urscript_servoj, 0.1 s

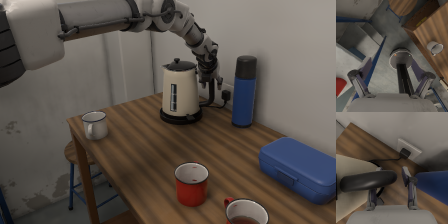R joints 97 24 41 21 -20 -33, 805 -528 137, 60 -9 -79, -16 -99 -1, 50. L joints 131 0 63 0 -69 0, 681 246 376, 0 0 -100, 0 -100 0, 96. Torso joints 744. Camera -247 -580 528, 88 19 -43, 20 -98 -4
servoj([1.6903, 0.4219, 0.7101, 0.3704, -0.3548, -0.5841]) # right
rq_move(123) # right
servoj([2.2948, -0.0002, 1.0933, 0.0019, -1.1978, -0.0015]) # left
rq_move(0) # left
set_torso([0.744])

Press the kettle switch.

servoj([1.6917, 0.4225, 0.7119, 0.3740, -0.3553, -0.5879]) # right
servoj([2.2965, 0.0003, 1.0946, 0.0018, -1.1975, -0.0017]) # left
